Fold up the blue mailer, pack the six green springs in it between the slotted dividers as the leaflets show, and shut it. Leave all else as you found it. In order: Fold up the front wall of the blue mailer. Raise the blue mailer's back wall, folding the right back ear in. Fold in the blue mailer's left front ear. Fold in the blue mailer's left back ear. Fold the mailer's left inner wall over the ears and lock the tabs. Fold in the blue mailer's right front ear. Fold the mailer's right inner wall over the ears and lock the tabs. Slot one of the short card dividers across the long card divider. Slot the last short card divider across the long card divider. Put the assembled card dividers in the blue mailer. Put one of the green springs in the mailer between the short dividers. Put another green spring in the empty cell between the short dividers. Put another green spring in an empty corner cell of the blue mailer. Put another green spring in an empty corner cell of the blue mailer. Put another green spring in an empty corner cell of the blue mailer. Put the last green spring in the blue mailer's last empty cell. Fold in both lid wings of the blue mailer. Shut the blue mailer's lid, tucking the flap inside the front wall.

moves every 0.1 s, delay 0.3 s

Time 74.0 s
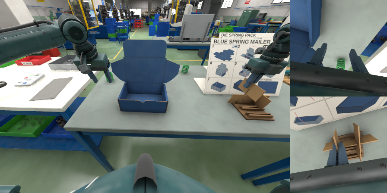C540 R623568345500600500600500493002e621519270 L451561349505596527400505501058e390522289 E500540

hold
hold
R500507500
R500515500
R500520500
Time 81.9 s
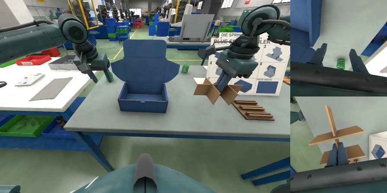C540 R570559328501600501507499600002e620513269 L452561349505596527400505502058e390522289 E500540

R434497513e452485535
R434497517e448489533
R434498519e444492530
R434498519e442496526
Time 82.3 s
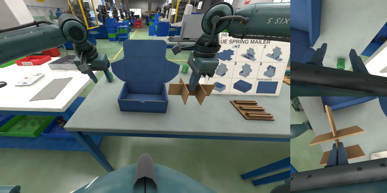C540 R542558328501600500507500600002e605505282 L452561349505596527400505501058e390522289 E500540

R435497519e440499522
R442498517e445502516
R454499513
R471499508
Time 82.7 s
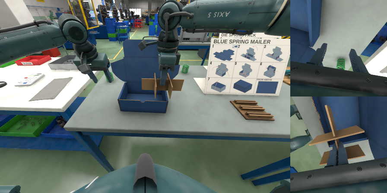C540 R515557336501600500507500600002e582501295 L452561349505596527400505501058e390522289 E500540

R488499504
hold
hold
hold
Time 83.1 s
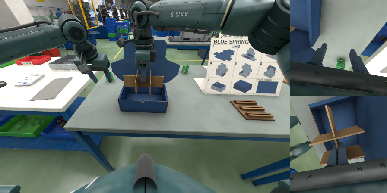C540 R498557341501600500507500600002e562502300 L452561349505596527400505501058e391522289 E500540

R500514507
R500527512500500501500
R500535510
R500535504
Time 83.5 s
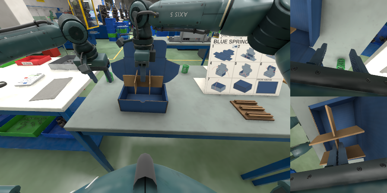C540 R498557341500600500507500600002e562502300 L452561349505596527400505502058e390522289 E500540

R500535500500500500500
R500534500
R500528501
R500522500
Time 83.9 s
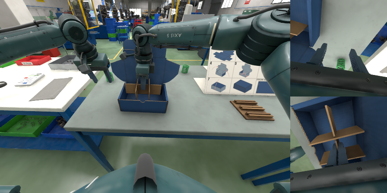C540 R498572344500600500507500600002e562509304 L452561349505596527400505502058e390522289 E500540

R500512500
hold
hold
R500499500500500500524 L488502503502500500510
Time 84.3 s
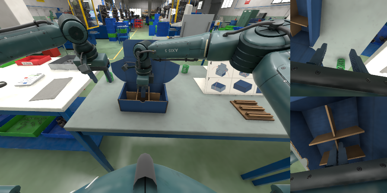C540 R498583344500600500507500600002e562514306 L451561349505596527400505502058e390522289 E500540

L474503506503500501500
L460504511505500501500
R500497500 L453505517507500501500
R500483500e498489496 L460506527508501501500
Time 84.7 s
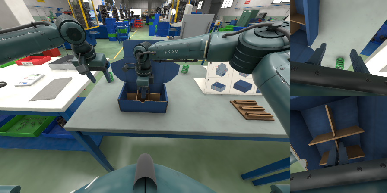C540 R498583344500600500507500600009e562515306 L448561350505596529400504502067e389523288 E500540

R500471500 L474505532507501502500
R500477500 L489503522
R500491500 L498501509502500501500
hold
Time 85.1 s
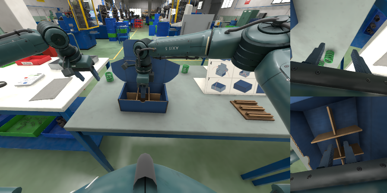C540 R498578344500600500507500600026e562513305 L431563359504592538400503503068e382527281 E500540

hold
R507481499500500500540 L507502524502500500500e513496514
R517464497500499499540 L514503548505500500500e528496530
R537471495500498499540 L519503560506500501500e537499536
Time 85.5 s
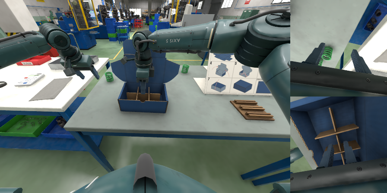C540 R498574344500600500507500600026e562510304 L430564363503591541400502503068e383528283 E500540

R554491493500498498533 L519504558506500501500e540501534
R563500492500498497500 L516503548505500501500
R565502491500497497500 L512502534
R564501490500497497500 L506500518502500501500
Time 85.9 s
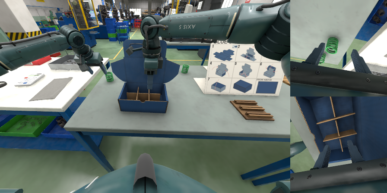C540 R509564343501600500505500600049e568505301 L436565382502589546400501503068e393527292 E500540

R565501491500497497500e546502476
R564501491500497496500e543503473
R563501491500497496500e540507472
R564501492500497497500e538510471
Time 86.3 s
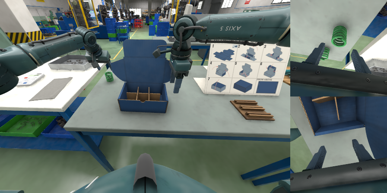C540 R536564339505600501501499600068e590506293 L440566394501587549400500503068e405528301 E500540

R565501491500497497500
R565501491500498497500
R564501491500498496500
R563501491500497496500
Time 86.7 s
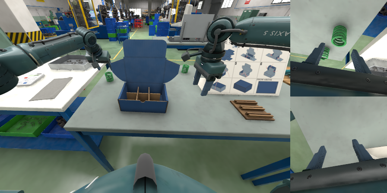C540 R563565335509600502497499600068e608508281 L440566394501587550400500503068e405528301 E500540

R564501491500497497500e522515469
R565501492500497497500e519515470
R565501492500497496500e516517473
R565501491500497496500e514518475
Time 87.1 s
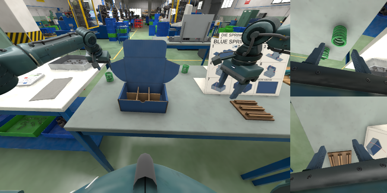C540 R590565331513599502492499600068e622516267 L440566394501587550400500503068e405528301 E500540

R564501491500498497500e511516478
R564501492500498497500e509515480
R564501492501497496500e507514484
R564500492501497496500e505512487
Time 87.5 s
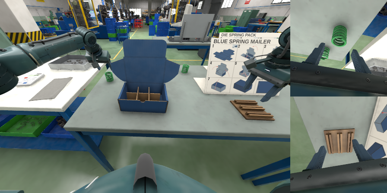C540 R618565327517599503488499599068e629523255 L440566394501587550400500503068e405528301 E500540

R565500492501497496500e503507491
R564500492500497496500
R565500492500498496500
R564501492501498497500
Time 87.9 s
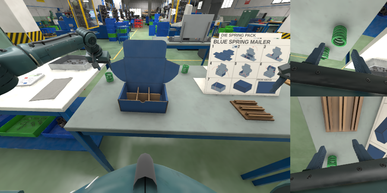C540 R645566323520598504484499599068e632529248 L440566394501587550400500503068e405528301 E500540

R563500492501497496500
R551499494
R537498496500499497500
R520499499
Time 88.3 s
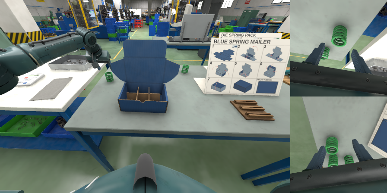C540 R672566319524597505480500598068e632530247 L440566394501587550400500503068e405528301 E500540

hold
hold
hold
hold
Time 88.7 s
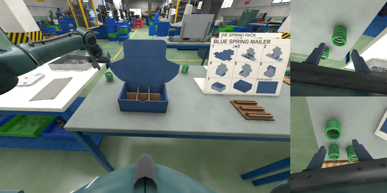C540 R685566317526596505478501598068e631528252 L440566394501587550400500503068e405528301 E500540

hold
hold
R500499501
hold
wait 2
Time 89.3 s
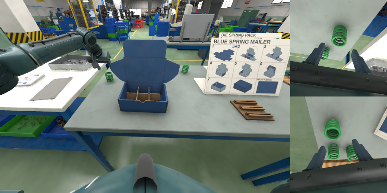C540 R685566318527596505478500598068e631528252 L440566394501587550400500503068e405528301 E500540

R497509494 L500506510
R495517489 L500511519
R496520490 L501515518
R497518494 L500515512
R499517497 L499517506
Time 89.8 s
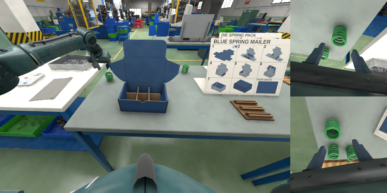C540 R684567317527596506478501598068e631529251 L440567396501587550400500503068e406528302 E500540

R500516499 L500516502
R500511500 L501511500
hold
hold
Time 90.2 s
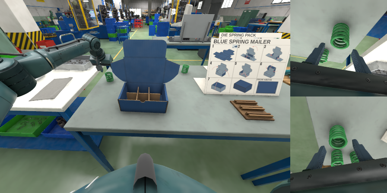C540 R683575314527596506478500598068e633534245 L440573401501587549400500503068e411532305 E500540

hold
R500499500500500500460 L499500500500500500460
R500499500500500500460 L499500500500500500460
R500500500500500500460 L500500500500500500460
R500500500500500500460 L500500500500500500460
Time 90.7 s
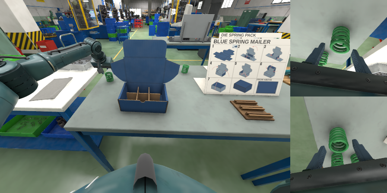C540 R683578314527596506478500598068e633534245 L440576401501587550400500503068e411533305 E500540

R500500500500500500460 L500500500500500500460
R500500500500500500490 L500500500500500500490
R500500500500500500490 L500500500500500500490
R500500500500500500490 L500500500500500500490
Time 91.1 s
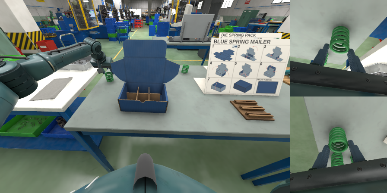C540 R683577314527596506478500598049e633534245 L440576401501587550400500503049e411533305 E500540

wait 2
R500495499 L500490500
R500485499501499500500 L500473499
R501474500 L497457490
R500469499 L491453473e475475482
R499475500 L485454460
R499487500 L484456453500501499500
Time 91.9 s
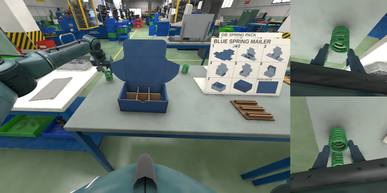C540 R683575313527596506478500597049e633534244 L440571401501587549400500503049e411531304 E500540

R501497500 L491463453
L501469452
L516477454
L531486456e492489488
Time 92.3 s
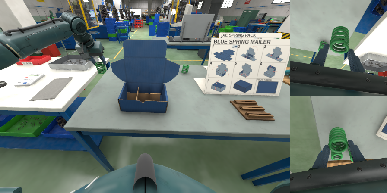C540 R683565314527596507477500597049e633531246 L435552387502587550400500504049e398522295 E500540

L543494457500501500500e500488495
L549498458e506489501
L553500461e513489507
L555502467500501500500e521488513
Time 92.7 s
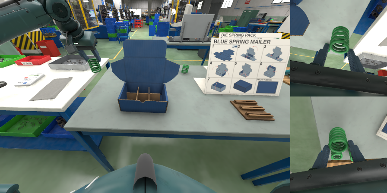C540 R683565314527596507477500597049e633531246 L440542367502587550400500504049e391518287 E500540

L558507477e529489518
L559510490500501499500e538491523
L560514501e545495525
L562517509e551499526
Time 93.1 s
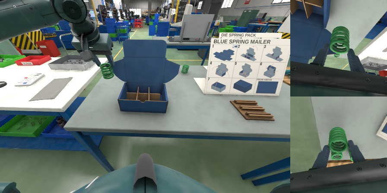C540 R683566314527596507477500597049e632531246 L462543351502587550400500505049e396513290 E500540

L556516511500501500500e549501521
L543512510e539501514
L526507506
L511503503
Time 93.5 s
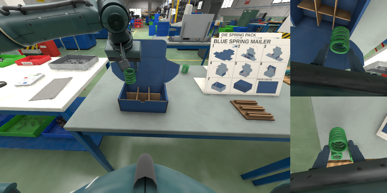C540 R683565314527596507477500597049e632531246 L487548349503587550400500506049e415511300 E500540

hold
hold
hold
hold
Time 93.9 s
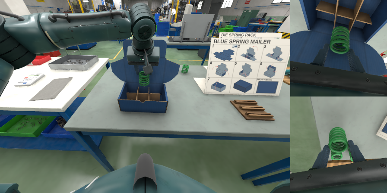C540 R683566314527596507477500597049e632531246 L500552352503587549400500507049e426511304 E500540

R500499499
hold
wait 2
L498510503
L497521505
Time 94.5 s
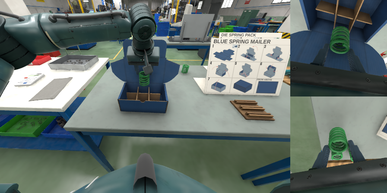C540 R683566313527596507477500597049e632531246 L500552352503587549400500507049e426511304 E500540

L497526504
L499522501
L500513500
hold
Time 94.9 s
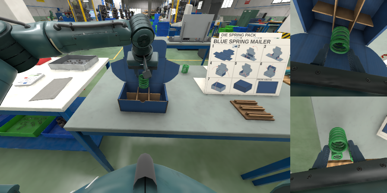C540 R683566313527596507477500597049e633531246 L499558354503587549400500506049e426514305 E500540

hold
hold
L500507499
L500515499
L499521500
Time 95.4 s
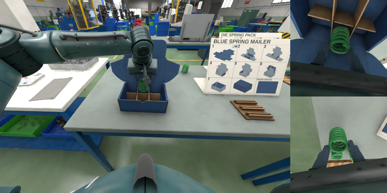C540 R683566313527596507477500597049e632531246 L499563354503587550400500506049e425517306 E500540

L499522500e499508502
L500520499e500507502
L500515499e501506502
L500508500e500503501
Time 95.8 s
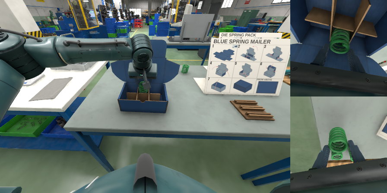C540 R683566313527596507477500597049e632531246 L499568354503587550400500506049e425520307 E500540

hold
hold
L500500500500500500500
hold
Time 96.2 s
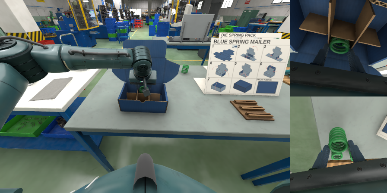C540 R683566314527596507477499597049e633531246 L499575354504587550400501506049e425522307 E500540

hold
hold
L500499500
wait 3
R497498500500499500500 L500500500500500500510
R485496501500497500500 L500500500500500500508
R471494503500494500500
R454491506500491500500
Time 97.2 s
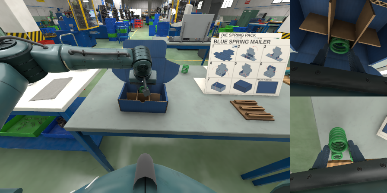C540 R683566313527596507477500597049e633531246 L499575354504587550400501507049e425522307 E500540

R441488507500488500500 L499498500
R433487508500487500500 L499488500500500501500
R432487507500487500500 L497477500
R433488507500487501500 L488471499
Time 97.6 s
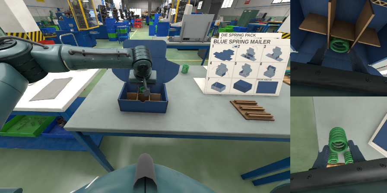C540 R669563315526596509467500595049e633534242 L499575354504587550400501507057e425522307 E500540

R433487508500486501500 L475471497
R432487509499486500500 L460480496
R432487508499487500500e495480515 L449492494e455498481
R432487508500487501500e494476517 L443498494e451502476
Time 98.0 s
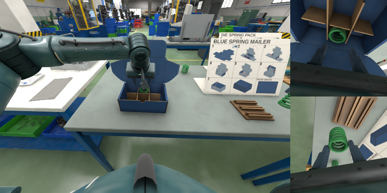C540 R640558319524596515450499586049e633535241 L496565354503587550400500507057e423519306 E500540

R433487507500487501500e491475520 L442498493e452506473
R433489507500487501500e488474524 L443498494e455508470
R432490508500486500500e485472527 L445498494
R431493508500486500500e482472530 L456498495499499500500
